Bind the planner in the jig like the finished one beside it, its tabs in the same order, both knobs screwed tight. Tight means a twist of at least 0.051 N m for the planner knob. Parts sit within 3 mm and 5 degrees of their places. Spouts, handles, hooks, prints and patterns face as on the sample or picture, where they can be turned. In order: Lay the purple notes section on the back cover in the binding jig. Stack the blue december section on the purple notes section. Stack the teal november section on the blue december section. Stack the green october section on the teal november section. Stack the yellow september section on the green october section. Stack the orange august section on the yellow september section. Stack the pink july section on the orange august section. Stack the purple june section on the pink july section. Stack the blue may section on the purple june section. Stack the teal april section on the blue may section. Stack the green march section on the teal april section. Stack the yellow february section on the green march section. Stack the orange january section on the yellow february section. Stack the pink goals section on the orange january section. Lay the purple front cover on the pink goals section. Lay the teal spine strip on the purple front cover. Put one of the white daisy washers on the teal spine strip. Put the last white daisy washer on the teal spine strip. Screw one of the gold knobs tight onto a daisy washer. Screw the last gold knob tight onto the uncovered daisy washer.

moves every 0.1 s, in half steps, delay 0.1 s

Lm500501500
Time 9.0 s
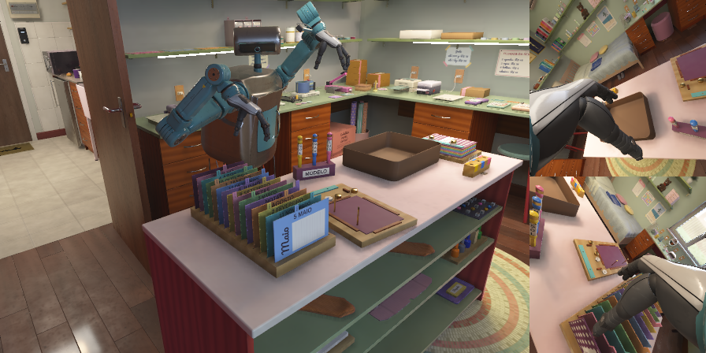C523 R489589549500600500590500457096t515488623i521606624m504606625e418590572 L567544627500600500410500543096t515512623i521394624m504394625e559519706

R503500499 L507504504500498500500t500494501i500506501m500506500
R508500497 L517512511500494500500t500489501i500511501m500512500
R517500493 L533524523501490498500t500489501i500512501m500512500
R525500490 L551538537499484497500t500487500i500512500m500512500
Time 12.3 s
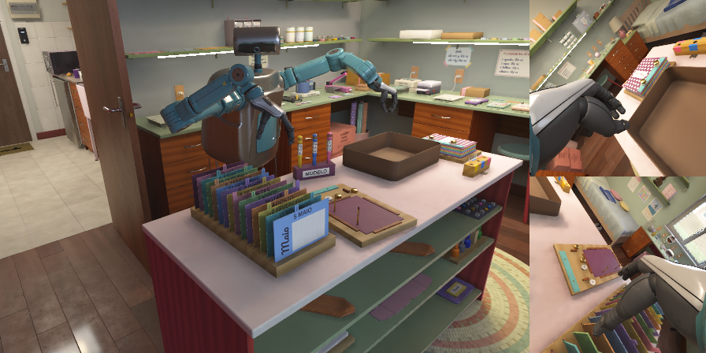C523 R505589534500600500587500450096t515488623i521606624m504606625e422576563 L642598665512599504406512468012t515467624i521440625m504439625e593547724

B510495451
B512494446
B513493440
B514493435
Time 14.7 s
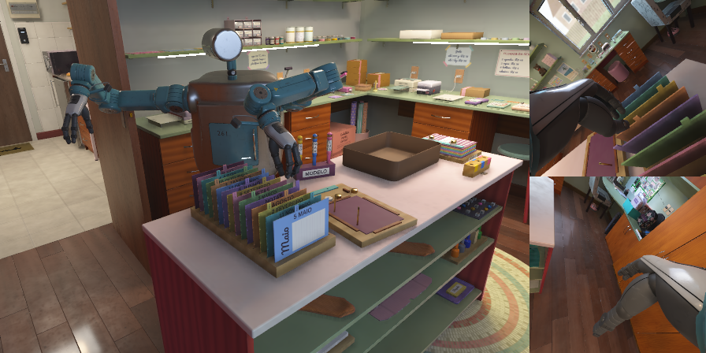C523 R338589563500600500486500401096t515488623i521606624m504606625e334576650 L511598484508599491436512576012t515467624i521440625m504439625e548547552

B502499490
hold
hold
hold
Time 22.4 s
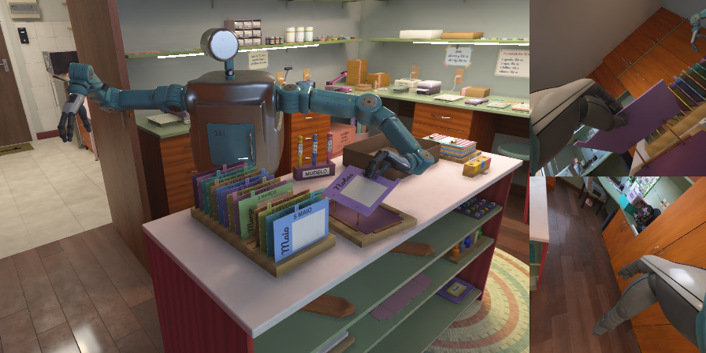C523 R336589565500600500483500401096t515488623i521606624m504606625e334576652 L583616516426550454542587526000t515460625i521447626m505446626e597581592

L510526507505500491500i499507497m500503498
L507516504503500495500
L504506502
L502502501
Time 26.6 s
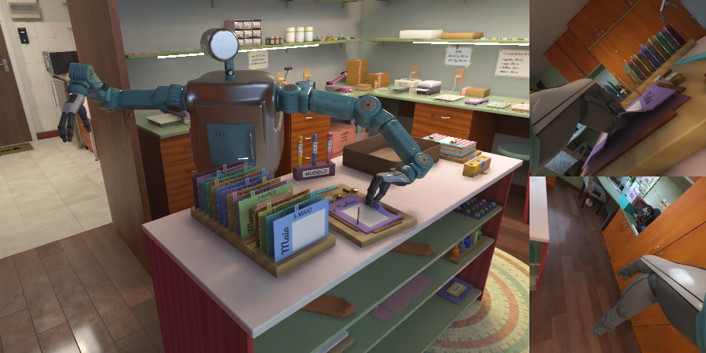C523 R336589565500600500483500401096t515488623i521606624m504606625e334576652 L585639517446578468566563541002t515463625i521445626m504445625e596582590

Lt500505499i500493500m500494500
Lt500506499
hold
Lt500502500
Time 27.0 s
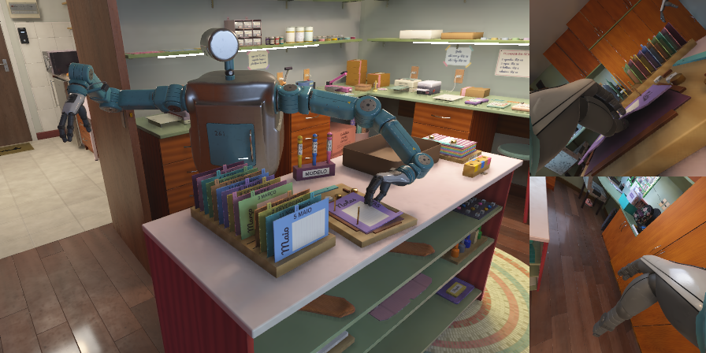C523 R336589565500600500483500401096t515488623i521606624m504606625e334576652 L585639517446578468566563541013t515468624i521440626m504440625e596582590

hold
Lt500499500
L501500503
L510498507
L521494513
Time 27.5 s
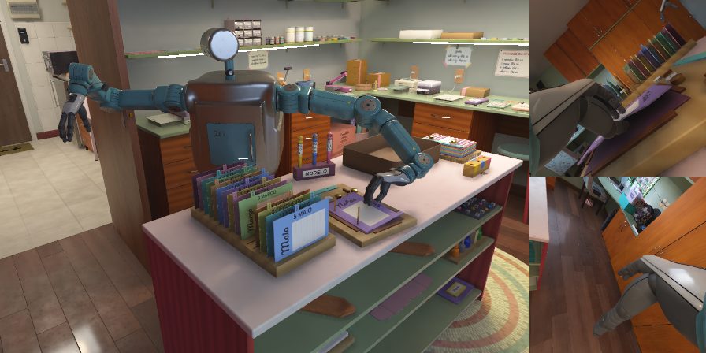C523 R336589565500600500483500401096t515488623i521606624m504606625e334576652 L586639518446578468566563541014t515468624i521439626m504439625e597582590

L531492518
L534492522
L519492516499494502500
L495490506498486504500t500499500
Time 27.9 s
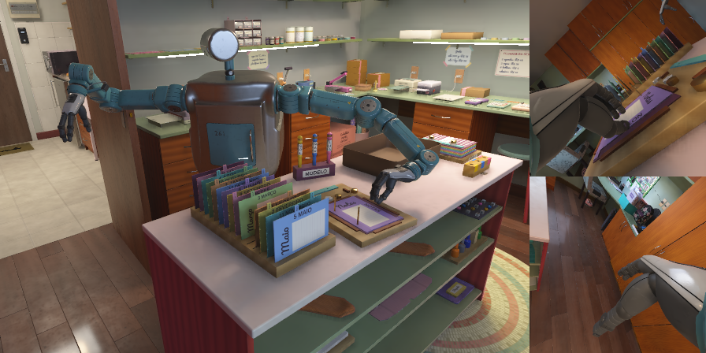C523 R336589565500600500483500401096t515488623i521606624m504606625e334576652 L592637522446578466565563542014t515468624i521439626m504439625e597582592

L472484497496476503500
L453482492496470503500
Re502500501 L441476488496464504500e518480588
L432472484496462504500e513486585
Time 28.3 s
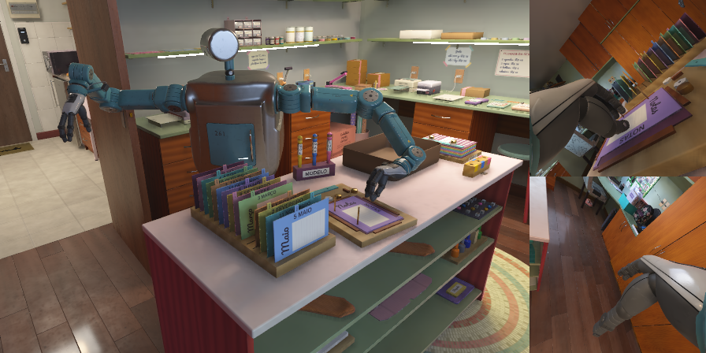C523 R336589566500600500483500401096t515488623i521606624m504606625e334575652 L583633520453575454554566553013t515467624i521439626m504439625e602576608

L426468483499462502500e506494572
L423462479500462500500
L419456475503464499500
L418450472506464496500
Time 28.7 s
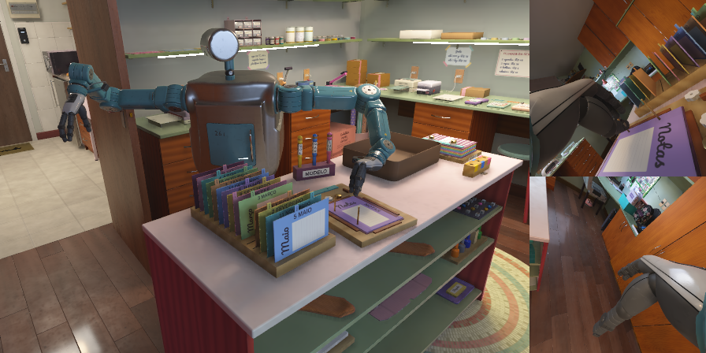C523 R336589566500600500483500401096t515488623i521606624m504606625e334575652 L567625514467575443536566566013t515467624i521439626m504439625e602576620

L421442471513468493500
L424438473519470494500
L431434472521472493500
L441430470524472492500
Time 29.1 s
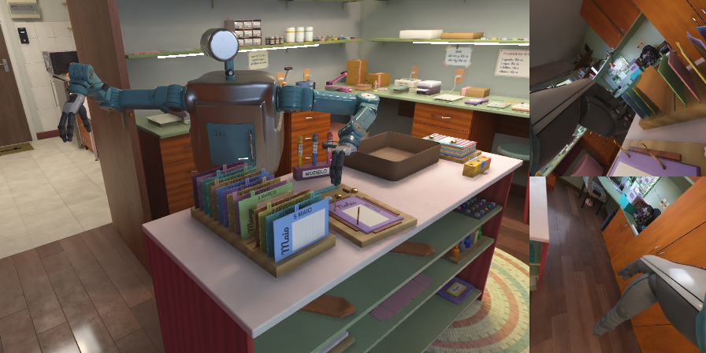C523 R336589565500600500483500401096t515488623i521606624m504606625e334575652 L550610508486585448521553582013t515467624i521439626m504439625e602582615

L446430473526472493500
L446434477527474496500
L447438480529474497500i500501499
L446444482529474497500
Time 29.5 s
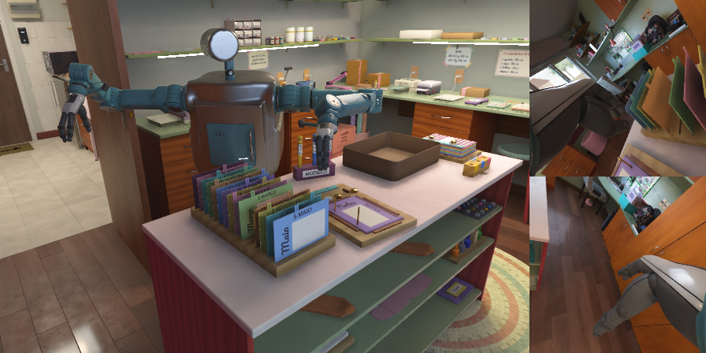C523 R336589565500600500483500401096t515488623i521606624m504606625e334575652 L538597504497594466505534594013t515467624i521439625m504439625e598569594

L442450486528472498500e446416408
L440456490527472500500e438414419
L434464493524472501500
L425474498523470503500
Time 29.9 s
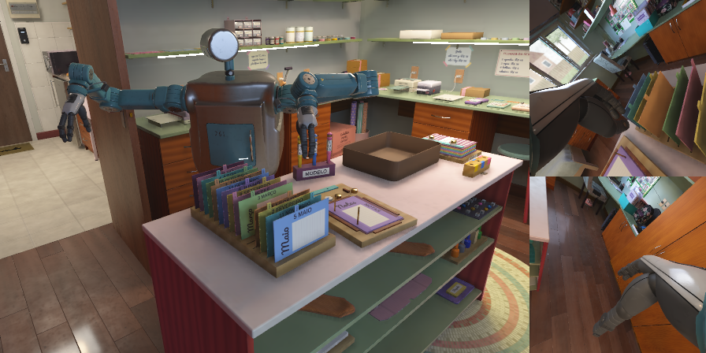C523 R336589565500600500483500401096t515488623i521606624m504606625e334575652 L527589502502598482488518598013t515467624i521440625m504439625e585551575

L414490501521470504500
L407502507516468504500e404450438
L404514512510466503500
L404524517504466500500e391468449
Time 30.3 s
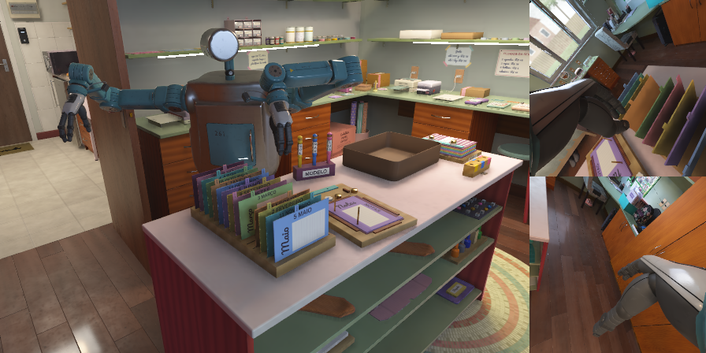C523 R336589565500600500483500401096t515488623i521606624m504606625e334575652 L507588504502600495464505593013t515467624i521440625m504439625e564541561

L405536519498468499500e389476457
L410542522495468497500e388486464
L424546522493470496500
L442552518491476495500
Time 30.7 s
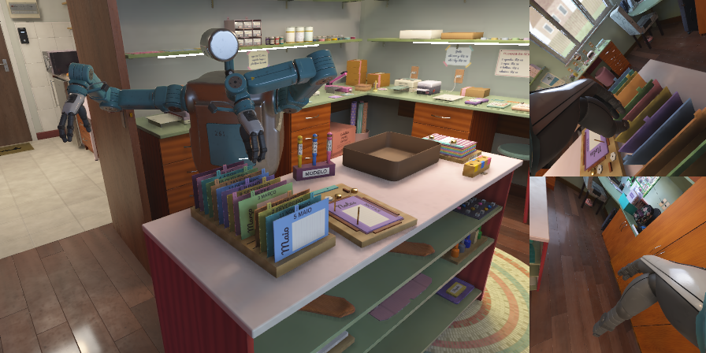C523 R336589566500600500483500401096t515488623i521606624m504606625e334575652 L489597509505600493443508582013t515467624i521440625m504439625e541538553

L465560511493484496500
L484562505496492498500
L495562502
L500558500
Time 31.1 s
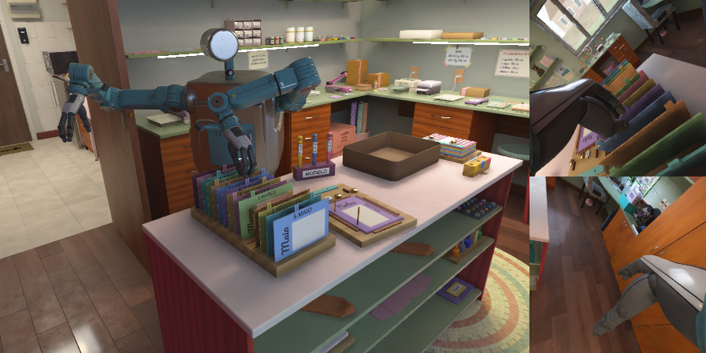C523 R336589565500600500483500401096t515488623i521606624m504606625e334575652 L484610510508599491437512577013t515467624i521440625m504439625e532544549

L501542498500500500500e495518493
L502526496e497508496
L502512496e498502499
hold
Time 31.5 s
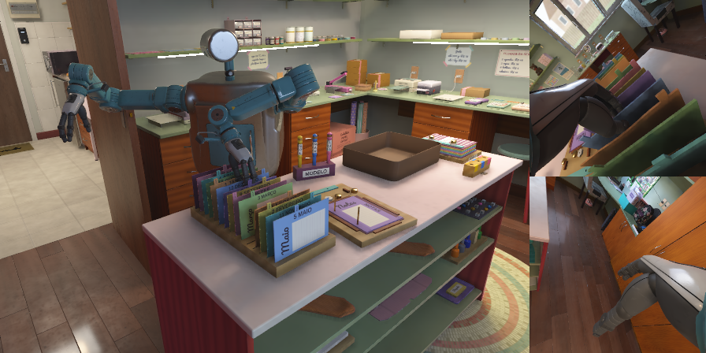C523 R336589565500600500483500401096t515488623i521606624m504606625e334575652 L484617510508599491437512576013t515467624i521440625m504439625e531547548

hold
L500500500
Lt500499500i500501500m500503500
Lt500496500i500503500m500505500
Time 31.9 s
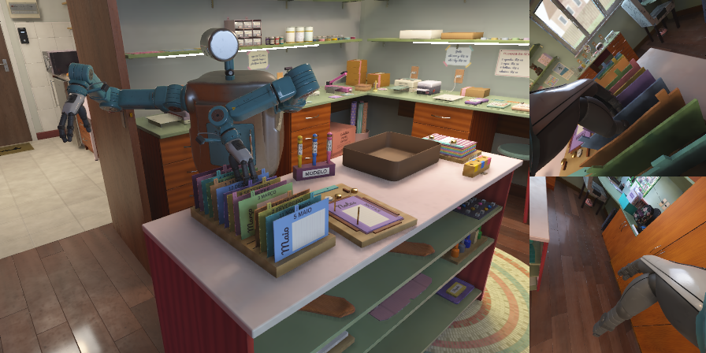C523 R336589566500600500483500401096t515488623i521606624m504606625e334575652 L484617510508599491437512577011t515467624i521440625m504440625e531547548

hold
Li500504500m500505500
Lt500497500i500504500m500505500
Lt500497500i500504500m500505500
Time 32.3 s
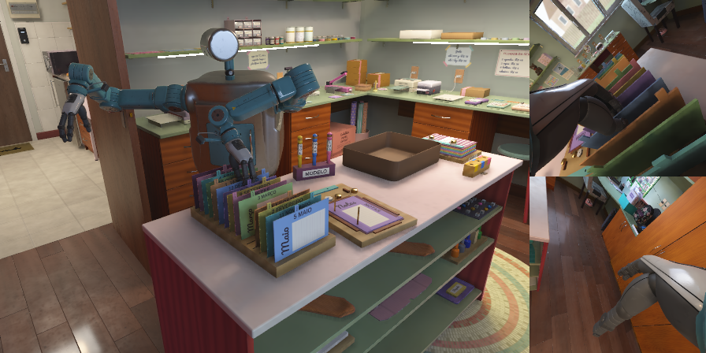C523 R336589565500600500483500401096t515488623i521606624m504606625e334575652 L484617510508599491437512577002t515463624i521444625m504446626e531547548

Lt500497500i500504500m500504500
Lt500501500i500504500m500500499
Lt500498500i499500500m500502499
Lt501494498i499502499m500503499
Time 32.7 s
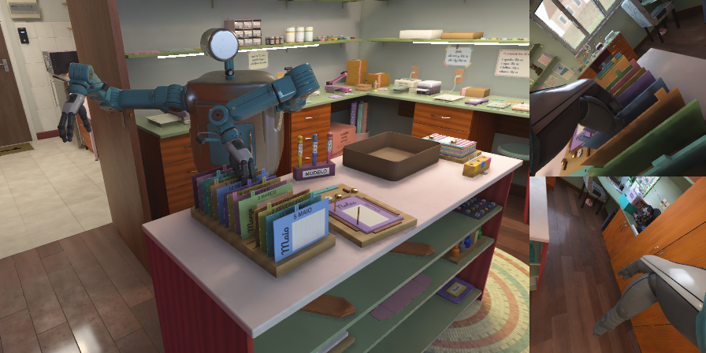C523 R336589565500600500483500401096t515488623i521606624m504606625e334575652 L484617510508599491437512577001t515463625i521447625m504447625e531547548

Lt501488496i499504497m500504498
Lt501488496i500506498m500505498
L500498500
L500484500i500506498m501506498
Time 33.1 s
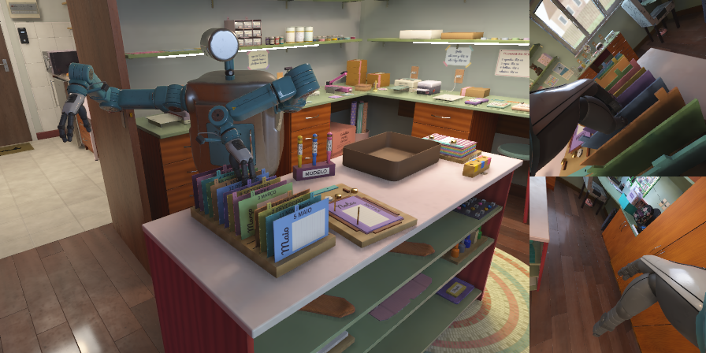C523 R336589565500600500483500401096t515488623i521606624m504606625e334575652 L484617510508599491437512577000t515461624i521447625m504447626e531547548

L500466500
L500436500
L500410500
L500394500e510450525
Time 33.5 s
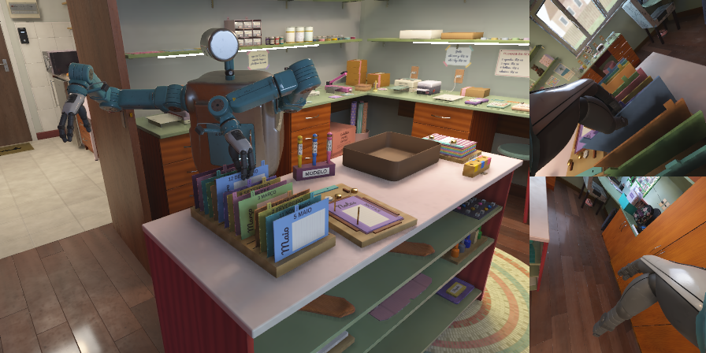C523 R336589565500600500483500401096t515488623i521606624m504606625e334575652 L484604510508599490437512577000t516461624i521447625m505448626e533541550

L500390500e508448529
L500392500e499444533
L501398498e494442538
L507416490497506496500e502456532
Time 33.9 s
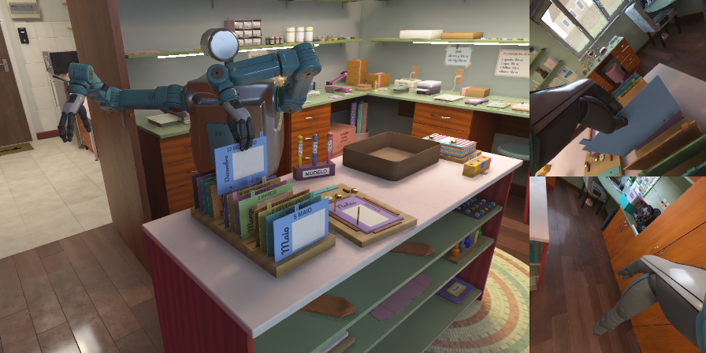C523 R336589566500600500483500401096t515488623i521606624m504606625e334575652 L485578509508599490437513577000t516461624i521447625m505449626e533529557

L517436480494512495500e514476521
L531458462490518493500e531490514
L542472452485524490500
L551482443482528491500
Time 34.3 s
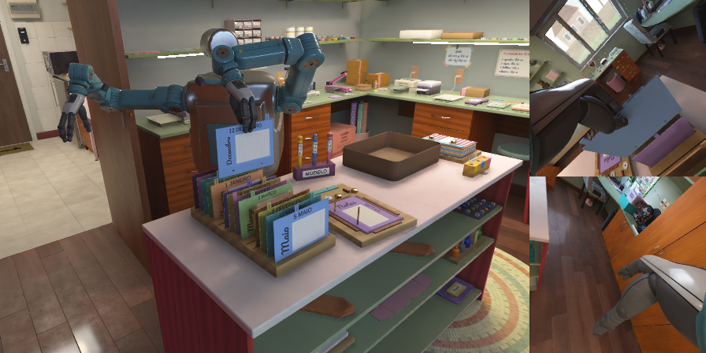C523 R336589565500600500483500401096t515488623i521606624m504606625e334575652 L492570501512597480451523584000t516461624i521447625m505449626e539526561

L556488439482532491500
L560498439482532491500
L564504440479532492500
L566510441479532494500
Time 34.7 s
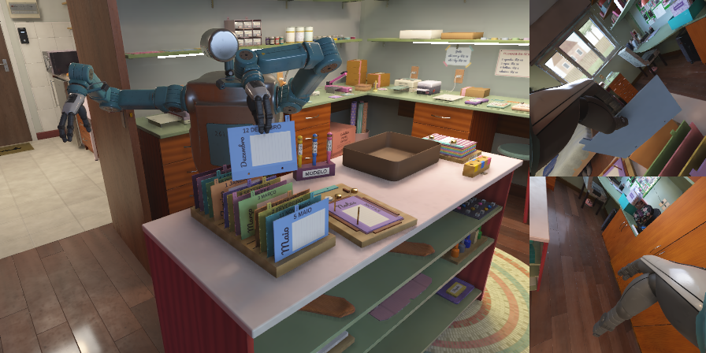C523 R336589565500600500483500401096t515488623i521606624m504606625e334575652 L503569488512593466471536589000t516461624i521447625m505449626e555531562

L567516442479530496500
L568520445479530496500
L569520448479530498500
L569520452478532500500
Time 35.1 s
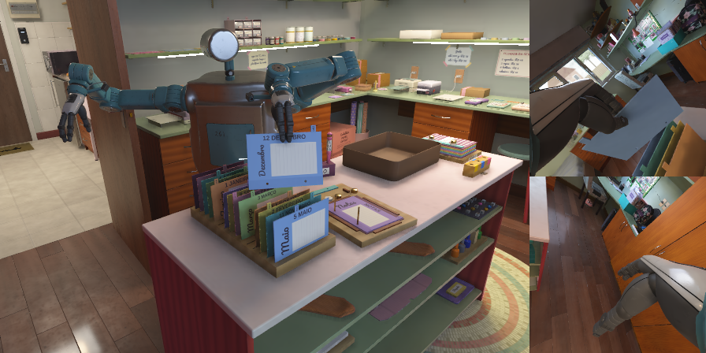C523 R336589565500600500483500401096t515488623i521606624m504606625e334575652 L518572476505587451492550586000t516461624i521447625m505449626e572542566

L568520458478532500500e564554532
L566520466477530502500e558552536
L565518473476530503500e550552534
L566516480478532504500
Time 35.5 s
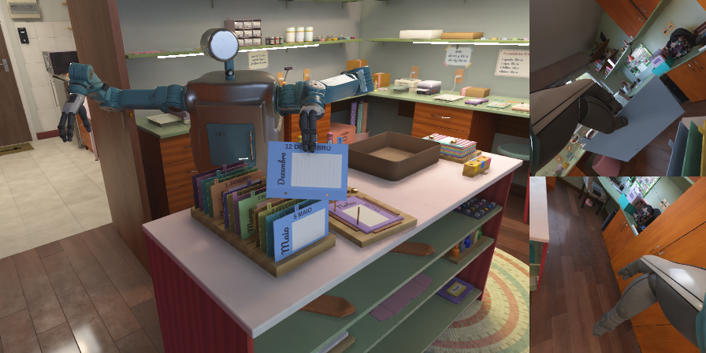C523 R336589566500600500483500401096t515488623i521606624m504606625e334575652 L534577467489576436513565575000t516461624i521447625m505449626e584554573

L564512488478532504500
L563510496479532507500
L561510504480532508500
L561510513480534508500
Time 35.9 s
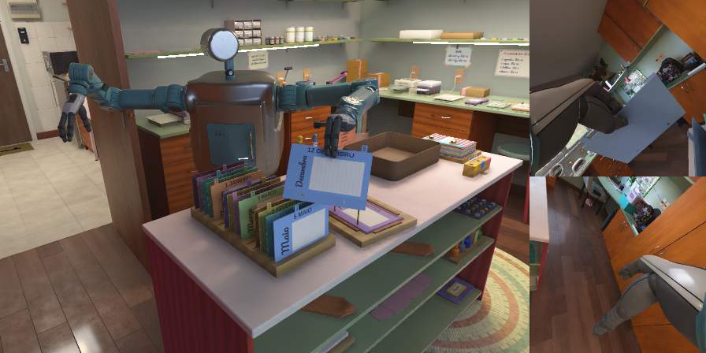C523 R336589565500600500483500401096t515488623i521606624m504606625e334575652 L547579466470564430526576559000t516461624i521447625m505449626e591563580

L561514522482534509500
L562518532484534510500
L562520541486536511500t499489496i499505498m500505496
L561526553487536512500
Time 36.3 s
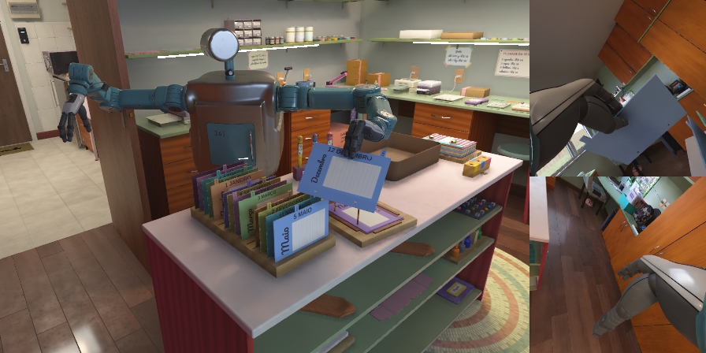C523 R336589566500600500483500401096t515488623i521606624m504606625e334575652 L558582472451555432532584544000t516461624i521447625m505449625e594569584

L558534563488534510500
L553540572491532509500
L550548579494528508500
L545554583496524507500
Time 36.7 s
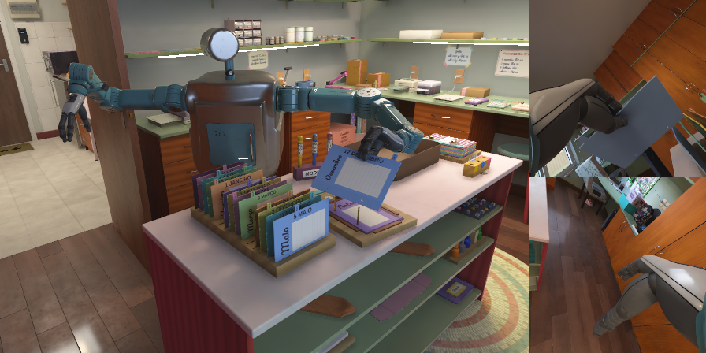C523 R336589565500600500483500401096t515488623i521606624m504606625e334575652 L570590488433547442535589530000t515461624i521447625m504449625e595574586

L538558584497522505500
L533562582497518505500
L527564579498514504500
L523560570500510500500
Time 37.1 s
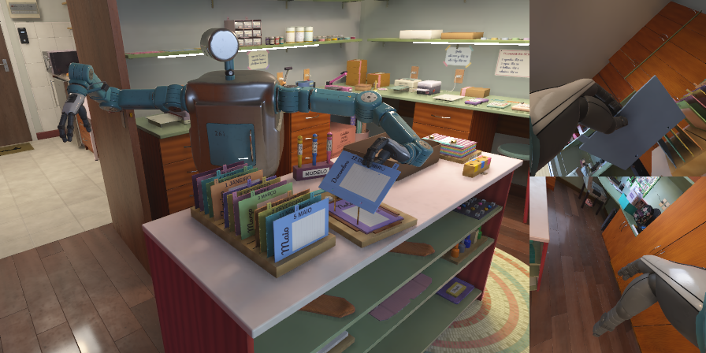C523 R336589565500600500483500401096t515488623i521606624m504606625e334575652 L577603506425543450536590524000t515461624i521447625m504449625e597578591

L520556557501506498500
L517548538505504494500
L518544522507502490500
L518540513508502488500
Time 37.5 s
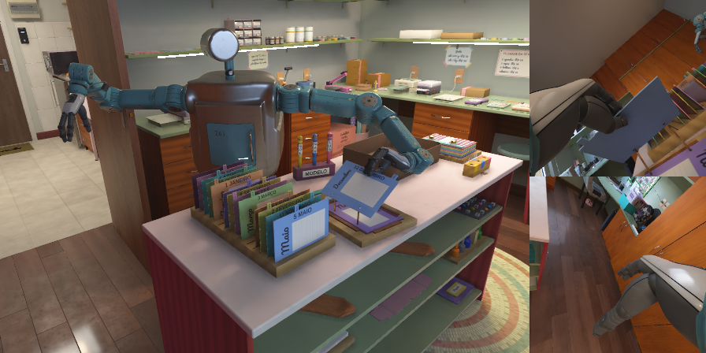C523 R336589565500600500483500401096t515488623i521606624m504606625e334575652 L582614515425547453540588525000t515461624i521447625m504449625e598580592

L515536510508502488500
L510526507506500492500
L506516505503500495500
L504508502502500496500
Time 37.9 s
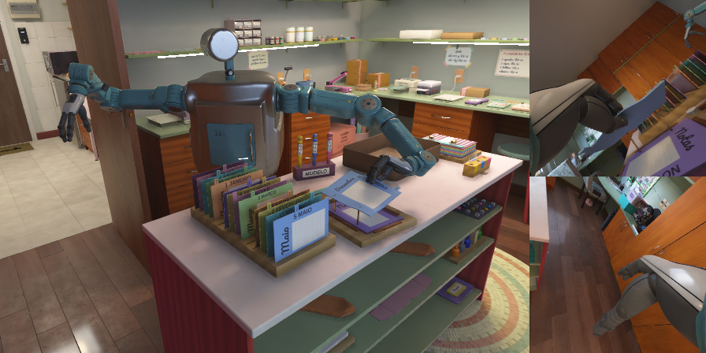C523 R336589566500600500483500401096t515488623i521606624m504606625e334575652 L584621517428554456546584528000t515461624i521447625m504448625e597581591

hold
hold
hold
L500500500500502500500
L501500498500504500500
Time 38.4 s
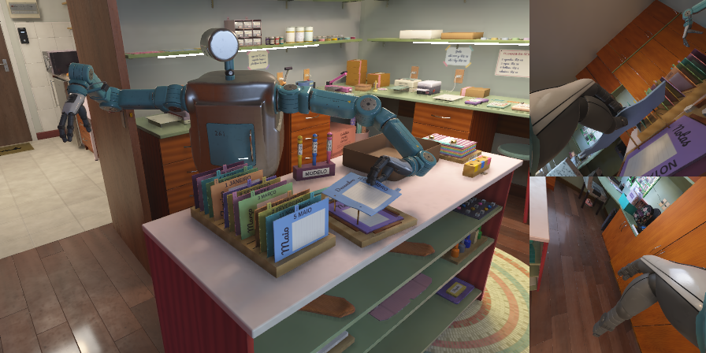C523 R336589566500600500483500401096t515488623i521606624m504606625e334575652 L585621517428554456546584528000t515461624i521447625m504448625e597581591

L502500496500508500500
L502500496500508500500m500505498
L501500498500508500500
L501500498500506500500
